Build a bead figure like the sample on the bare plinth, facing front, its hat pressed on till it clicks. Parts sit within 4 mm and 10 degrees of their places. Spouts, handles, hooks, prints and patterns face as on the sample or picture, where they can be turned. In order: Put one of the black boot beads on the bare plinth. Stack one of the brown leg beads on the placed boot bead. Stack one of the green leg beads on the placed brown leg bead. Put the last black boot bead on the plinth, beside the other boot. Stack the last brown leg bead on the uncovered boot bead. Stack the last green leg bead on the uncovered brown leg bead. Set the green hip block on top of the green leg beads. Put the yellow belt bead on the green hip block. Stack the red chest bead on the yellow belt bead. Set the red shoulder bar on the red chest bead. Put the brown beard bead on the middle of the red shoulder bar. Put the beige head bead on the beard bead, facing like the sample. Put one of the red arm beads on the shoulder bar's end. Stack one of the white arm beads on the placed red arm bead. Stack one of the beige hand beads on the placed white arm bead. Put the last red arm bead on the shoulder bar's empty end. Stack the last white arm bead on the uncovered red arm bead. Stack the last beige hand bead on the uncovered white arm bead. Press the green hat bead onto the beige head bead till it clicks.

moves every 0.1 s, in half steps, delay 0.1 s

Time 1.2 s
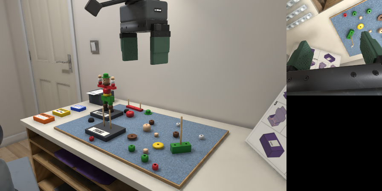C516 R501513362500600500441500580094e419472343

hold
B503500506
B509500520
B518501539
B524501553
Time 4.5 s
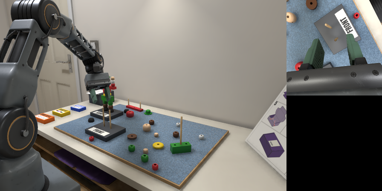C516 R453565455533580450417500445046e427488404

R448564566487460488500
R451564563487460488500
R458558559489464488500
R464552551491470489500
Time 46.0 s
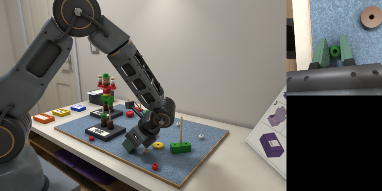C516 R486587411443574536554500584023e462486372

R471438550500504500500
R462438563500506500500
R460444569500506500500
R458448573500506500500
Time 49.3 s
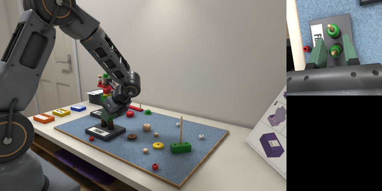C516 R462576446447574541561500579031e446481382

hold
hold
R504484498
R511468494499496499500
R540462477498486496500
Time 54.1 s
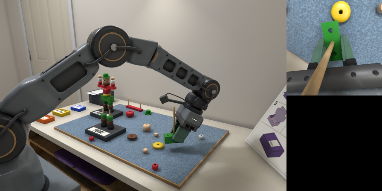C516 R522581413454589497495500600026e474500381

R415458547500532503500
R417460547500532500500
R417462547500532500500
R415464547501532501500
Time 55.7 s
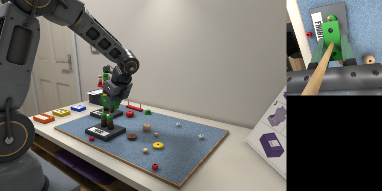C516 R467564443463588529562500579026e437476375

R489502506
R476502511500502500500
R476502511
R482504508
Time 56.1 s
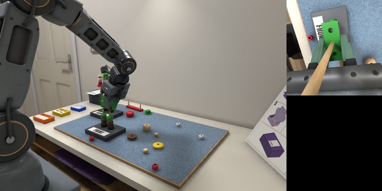C516 R464564445463588529563500578026e436476375

R489506506
R494508503
R500510500
R500514500
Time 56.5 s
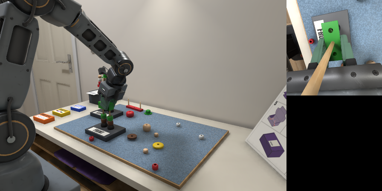C516 R462566446463588529562500578026e436476376

R500526500
R500534500
R500526500
R500510500500500500510
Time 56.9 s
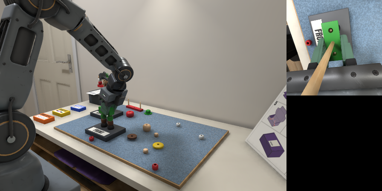C516 R462572446463588529562500578026e438477378

R500502500500500500507
hold
hold
hold
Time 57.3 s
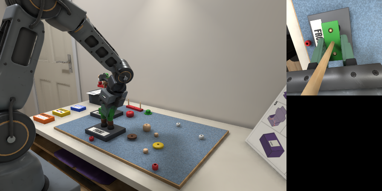C516 R462572446463588529562500578033e438477379

hold
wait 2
R501484499
R506464497501500501500
R526452483503502506500
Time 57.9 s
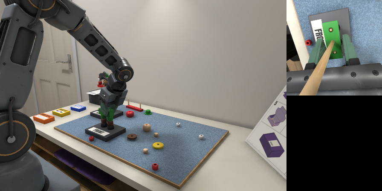C516 R462568446463588530562500578033e437476377

R549452469506502508523
R569476457509502511500
R577504451511502512500
R581524449509504514500
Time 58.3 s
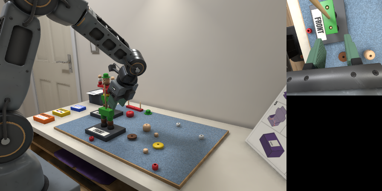C516 R476563437457583536564500577047e442477374

R580534451509504514500
R577540454511504512500
R574544454511504512500
R573548455509502511500
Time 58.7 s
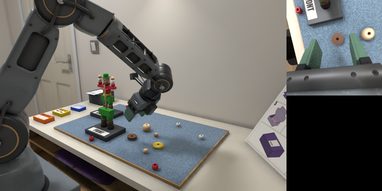C516 R494571426450574544566501575056e458484374

R571552457510502509500
R562552461509504508500
R548546468506502508500
R532536480
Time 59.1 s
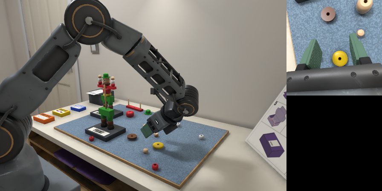C516 R507582417445567550567500574056e473495372

R517526491501502501500
R506512497
hold
hold
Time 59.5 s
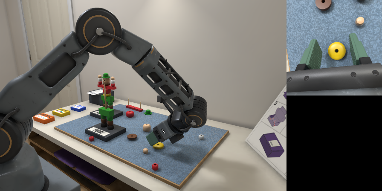C516 R510585416445567551568500573056e475497372

hold
R499506501
R499514501
R500516500
R500516500500500500479
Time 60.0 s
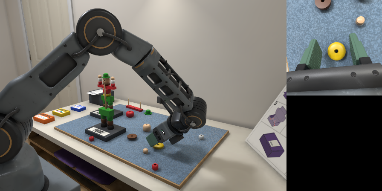C516 R509587416445567550568500573056e476498372

R500512500
R501508501
hold
hold
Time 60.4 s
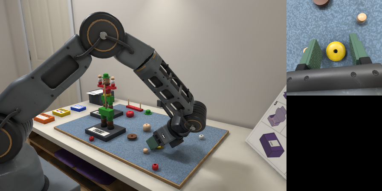C516 R510589416445567550568500573048e477500373

hold
hold
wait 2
R494484503
R488462508
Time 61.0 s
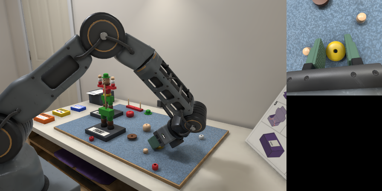C516 R510589416445567551568500573039e476499373

R470440519500498500500
R452426529500496500500
R441422536500496500500
R438422539500496500500
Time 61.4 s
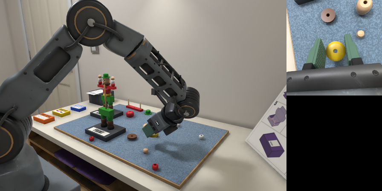C516 R501575421445567550567500574039e465488373

R437426540501496501500
R433426542501496501500
R431428543500496500500
R431430543500496500500
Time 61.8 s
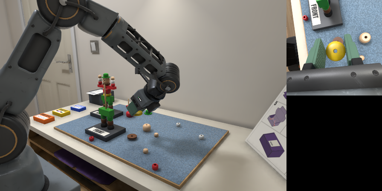C516 R487559430443567548565500576039e450480373

R431432543501496501500
R431432543501496501500
R437440540
R448450534500498503500
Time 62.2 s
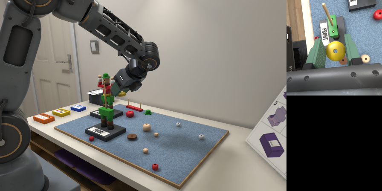C516 R472544440442567546562500578039e438475370

R463464523500496503500
R478478515500498500500
R490490508
hold
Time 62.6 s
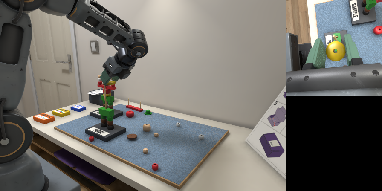C516 R464537445441567545561500579039e435474369

hold
hold
hold
R486502509501500501500
R474504517
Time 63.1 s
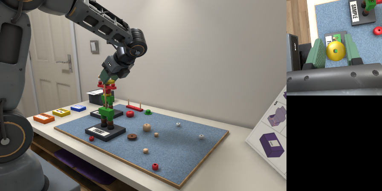C516 R462537446441566546561500579039e434474369

R473504518
R478504515
R486506509
R494508503
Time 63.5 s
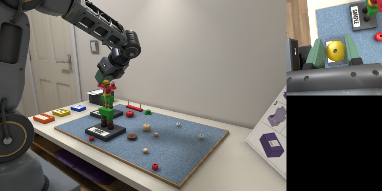C516 R458538449441566546561500579039e433474370

R500510500
R500512500
R500524500
R500538500
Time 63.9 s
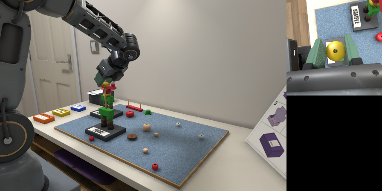C516 R458542449441566546561500579039e434474371

R500550500
R501558499
R501562499
R500562500
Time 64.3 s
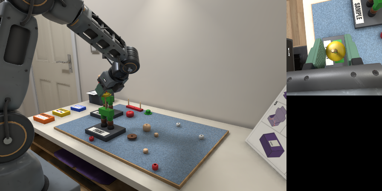C516 R458554449440566546561500579039e438476375

R500554500
R500542500
R500526500
R500510500500500500510
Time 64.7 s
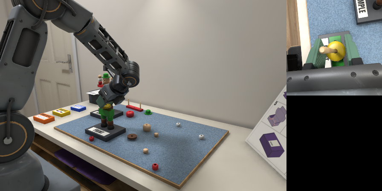C516 R458564449440566546561500579039e442478378

R501504499500500500508
hold
R500500500
hold
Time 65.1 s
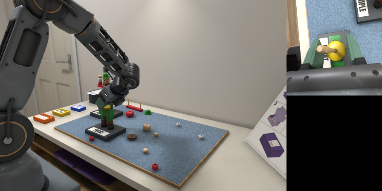C516 R458564449440566546561500579048e442478379

hold
hold
hold
R500482500
R500462500
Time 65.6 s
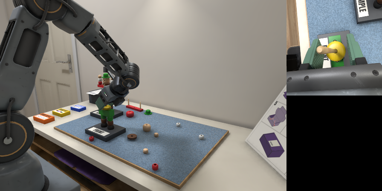C516 R458563449440566546561500579047e441478378

R500434500
R502414504
R506404514
R513410525499500499500
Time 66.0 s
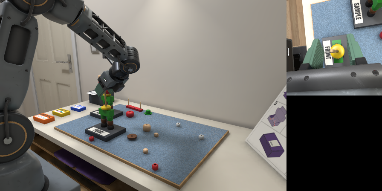C516 R459545450441566546561500579047e436475373

R525442550497502497500
R533480571497504497509
R536524576497504497500
R535554572498504496500
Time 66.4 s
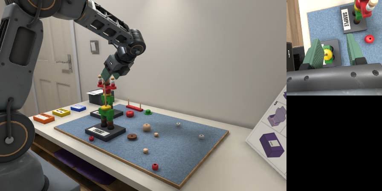C516 R465539463443569545563501578051e441478380

R533572568497506494500
R531578561
R528580555498504496500
R527584554498504496500
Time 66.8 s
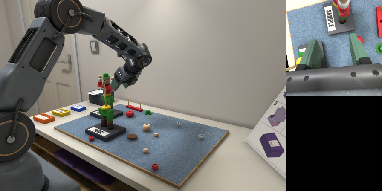C516 R472555477447571545565501576056e450488393

R525588553498504496500
R525588550497504497500
R522580541
R519570533500502497500
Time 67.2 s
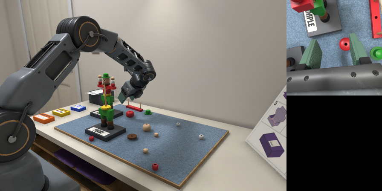C516 R477573488449573545567501574056e457501404

R512552522500502497500
R505532512
R503516506
hold
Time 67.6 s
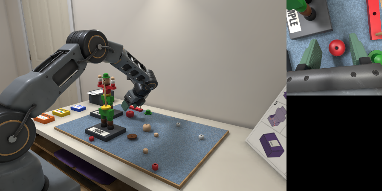C516 R479581491450574545567501574056e459506408

hold
hold
R500514500
R499530499
R499536499
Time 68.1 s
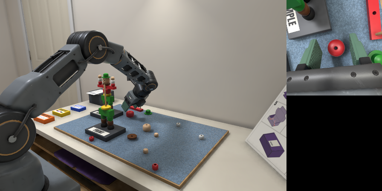C516 R479583491450574545567500574056e460508408

R500532500500500500479
R500522500
R500512500
hold
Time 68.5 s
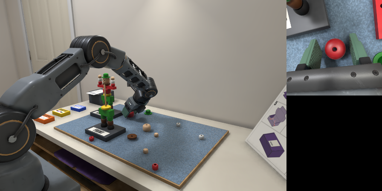C516 R479589491450574545567501574056e461510410

hold
hold
hold
hold
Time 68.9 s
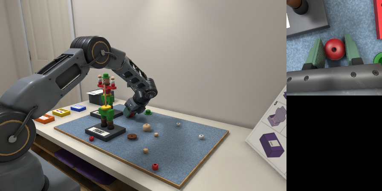C516 R479590491450574545567501574039e461510410

hold
R498484496
R495466490500502500500
R486442479
R480426468500502500500
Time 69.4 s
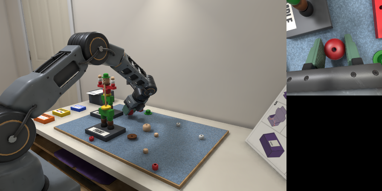C516 R478583489450574546568500573039e458504407

R472420459500502500500
R469424453500504500500
R468426452
R468426449499502501500
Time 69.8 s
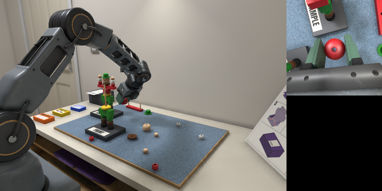C516 R471565479452574548570500571039e450489395

R466428448499504501500
R465428447
R465430447500504500500
R466432448
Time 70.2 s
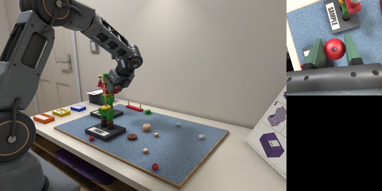C516 R463550467453574549572500569039e440479381

R468438452499502501500
R472446459499502501500
R480462471499502499500
R488478481
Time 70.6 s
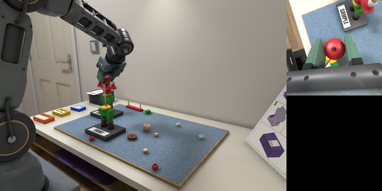C516 R458538458455574550574500567039e431474371

R494492492
hold
hold
R506500481503500503500
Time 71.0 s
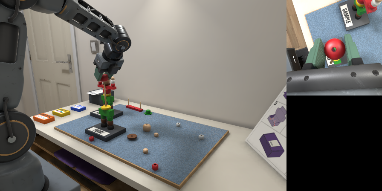C516 R457537457455574549574500568039e430473369

R511502464
R511502461503500503500
R508504470
R506506481
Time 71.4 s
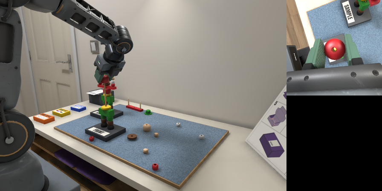C516 R459538450453572551574500567039e429473366

R502508491
R501512499
R500514500
R500522500
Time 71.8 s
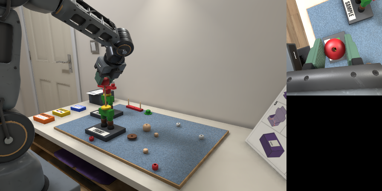C516 R459540449453572551574500568039e429473366

R500534500
R500544500
R500552500
R500554500
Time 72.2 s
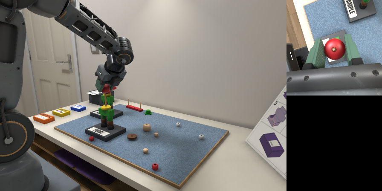C516 R459549449453572551574500568039e432474369

R500552500
R500546500
R500538500
R500522500
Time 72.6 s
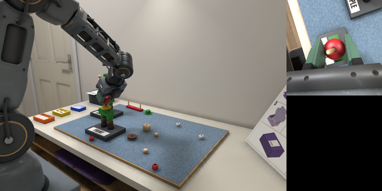C516 R459560449453572551574500568039e436475373

R500510500500502500510
R500504500500502500508
hold
hold
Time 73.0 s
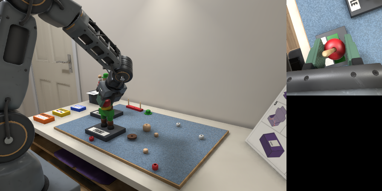C516 R459561449454572551574500567047e436475373

hold
hold
R500480500
R500456500
R500428500
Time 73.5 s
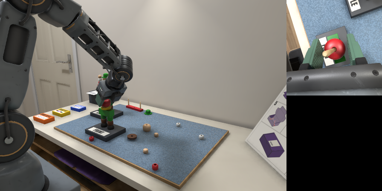C516 R459558449454572551574500567047e434474371

R502410504
R513412525500502500500
R527430551500506500475
R541470574499508499500
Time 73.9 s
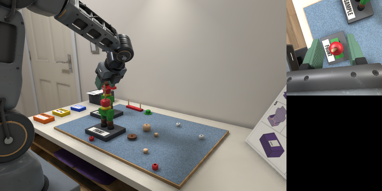C516 R461540452455573552575500566047e432474369

R547506591499510499500
R549530595500512500500
R549542592500512500500
R548550590500512500500
